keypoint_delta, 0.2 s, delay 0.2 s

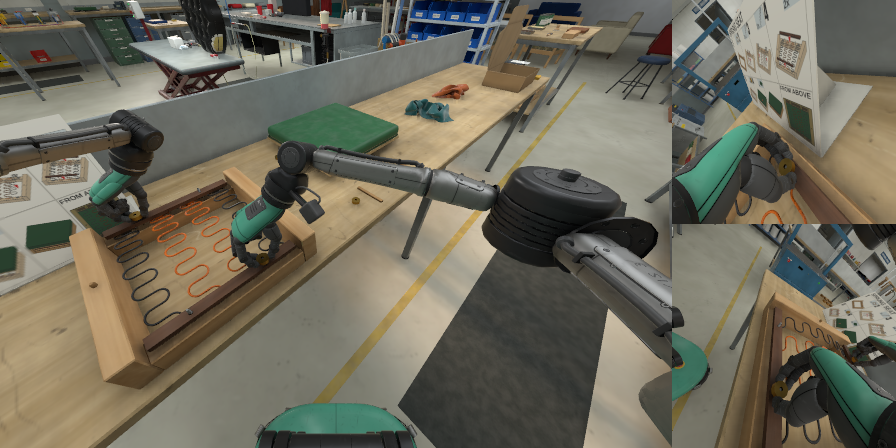R -151 384 267, -2 100 -1, -91 -3 -42, 17, tips 15 32 124, 24 65 125, 5 62 124, -10 40 63, -21 39 57. L -492 384 393, -4 100 -3, 91 4 40, 17, tips 16 -31 124, 24 -62 125, 7 -64 125, -9 -40 63, -21 -40 57. Base. Head 0 38. Camera 466, 0 73 68, 100 0 0

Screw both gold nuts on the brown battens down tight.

R501501496485499485511499526t502519494i498489497m500492497r500500496l500501497 L500500497488500484514502525t501480493i498509497m499511496r499500497l500500497 B500500500
